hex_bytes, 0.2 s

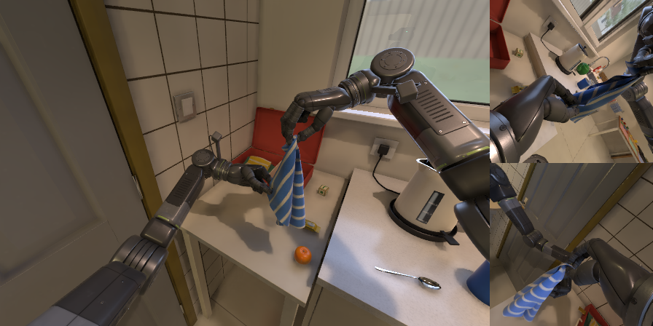R 108 192 411, -42 91 -3, -91 -42 1, 0, tips 16 44 122, 24 56 125, 5 53 124, -10 43 56, -22 42 51. L 68 343 422, 55 9 -83, -82 -14 -56, 0, tips 16 -36 125, 25 -50 126, 8 -50 127, -10 -43 56, -22 -42 51. Base. Head 14 30. Camera 1437, 0 52 85, 100 1 0

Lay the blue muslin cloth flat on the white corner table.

80A7E58208167C096CFFF8008008008008008008008008008008008008008008008198407688806E885FFFF800800800800800800800800800800800800800800800800800800800800
